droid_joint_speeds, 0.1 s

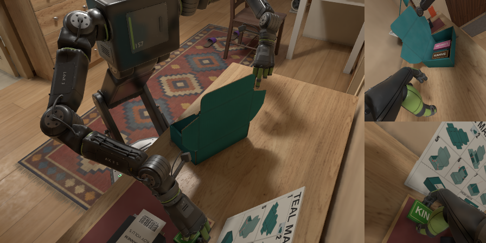R joints 56 39 -64 71 52 -48 20, 643 -249 24, 0 0 -100, 98 21 0, 47, tips 15 14 125, 24 76 125, 7 76 125, -9 41 57, -21 41 51. L joints 68 94 -82 121 106 -44 -39, 370 325 137, 1 -1 -100, -58 82 -1, 69, tips 15 -5 125, 24 -89 126, 7 -89 126, -10 -40 65, -21 -39 59. Torso joints 401. Base. Camera 919 -485 752, -59 46 -67, 63 78 -3

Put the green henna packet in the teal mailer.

[0.04, 0.06, 0.02, 0.12, 0.01, -0.09, 0.03, 0.67, 0.000, 0.000, 0.000, 0.000, 0.000, 0.000, 0.000, 0.000, 0.000, 0.000, 0.000, 0.000, 0.000, 0.000, 0.000, 0.00, 0.00, 0.00, 0.00, 0.00, 0.00, 0.00, 0.28, 0.000, 0.000, 0.000, 0.000, 0.000, 0.000, 0.000, 0.000, 0.000, 0.000, 0.000, 0.000, 0.000, 0.000, 0.000, 0.000, 0.000, 0.000, 0.00]
